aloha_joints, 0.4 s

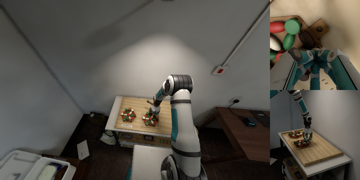R joints -5 50 104 0 25 95, 566 41 66, 0 0 -100, 0 -100 0, 5, tips 0 -11 146, 9 -3 145, 6 8 145, -6 8 145, -9 -3 145. Torso joints 785. Base. Camera 24 195 954, 70 7 -71, 10 -99 0
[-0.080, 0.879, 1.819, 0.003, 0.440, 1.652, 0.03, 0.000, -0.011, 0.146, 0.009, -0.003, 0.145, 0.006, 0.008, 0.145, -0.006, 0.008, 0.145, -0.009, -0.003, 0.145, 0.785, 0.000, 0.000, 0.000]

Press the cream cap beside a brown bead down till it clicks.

[-0.073, 0.925, 1.795, -0.004, 0.421, 1.653, 0.00, 0.000, -0.006, 0.144, 0.004, -0.001, 0.142, 0.003, 0.004, 0.142, -0.003, 0.004, 0.142, -0.004, -0.001, 0.142, 0.785, 0.000, 0.000, 0.000]
